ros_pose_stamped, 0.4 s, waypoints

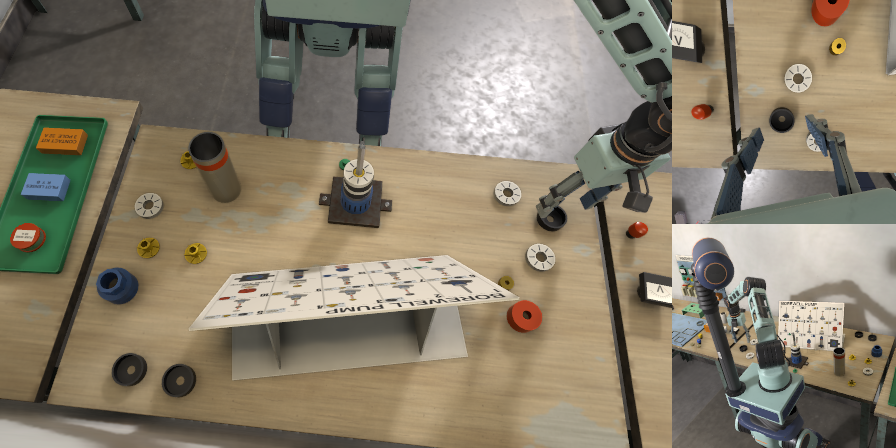R 408 482 78, 0 -1 -100, 30 -95 1, 75. Base. Camera 799 93 784, -40 -3 -92, -10 99 1
pose: {position: {x: 0.4076, y: 0.4819, z: 0.0780}, orientation: {x: 0.988, y: 0.151, z: 0.000, w: 0.006}}
gripper: {position: 0.0754}
base: {forward: 0.0000, left: 0.0000, turn_left: 0.000}

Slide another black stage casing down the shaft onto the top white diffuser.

pose: {position: {x: 0.4057, y: 0.4861, z: 0.0276}, orientation: {x: 0.988, y: 0.151, z: -0.001, w: 0.006}}
gripper: {position: 0.0654}
base: {forward: -0.0001, left: 0.0000, turn_left: 0.000}
